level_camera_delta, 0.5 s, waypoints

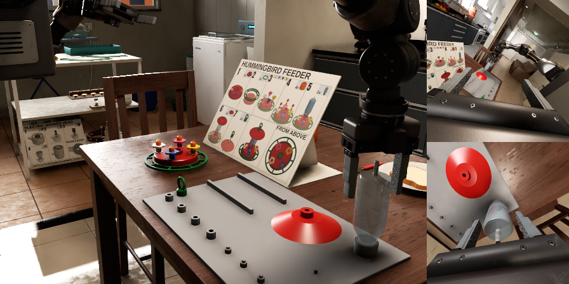R 270 290 640, 0 100 0, 98 0 19, 75. L -210 10 1159, 70 7 -71, -64 -36 -67, 110. Base. Camera 422, 0 31 95, 100 0 0

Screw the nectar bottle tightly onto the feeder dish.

R500500499500499500452 L500500500
